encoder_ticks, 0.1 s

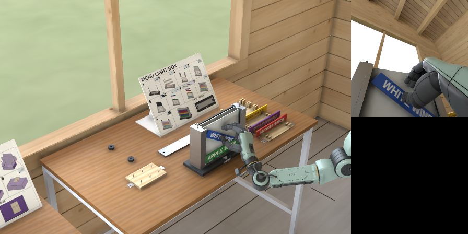R joints 27 14 68 -123 -73 144, 526 -447 146, 31 -95 -6, -46 -20 87, 22, tips 19 35 148, 31 77 150, 8 76 150, -13 48 75. Torso joints 652. Base. Camera 1550 1086 1344, -39 -76 -52, -89 46 -1
2352,2205,2818,644,1218,3690,22,19,35,148,31,77,150,8,76,150,-13,48,75,652,0,0,2048

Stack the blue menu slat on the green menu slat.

2341,2193,2836,648,1211,3679,28,19,32,148,31,81,150,8,80,150,-13,48,75,652,0,0,2048
